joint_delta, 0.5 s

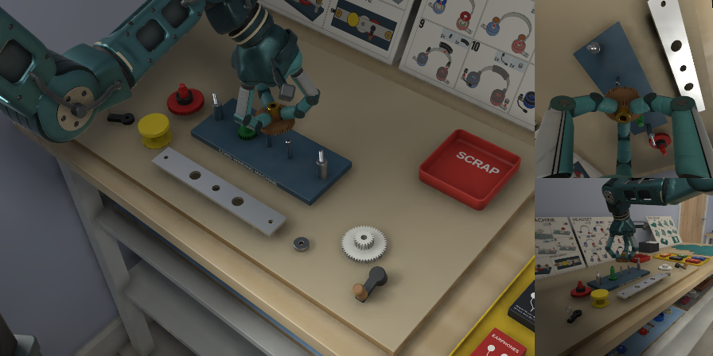R joints 30 17 80 -36 -79 -114, 421 -271 96, 0 -1 -100, 7 100 -1, 19, tips 0 -19 136, 15 9 135, -15 9 135. Torso joints 813. Base. Camera -441 -454 894, 67 16 -72, 13 -99 -9

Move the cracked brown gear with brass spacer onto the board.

R653545449552589372485t500504497i495496497m505496497 B500500500
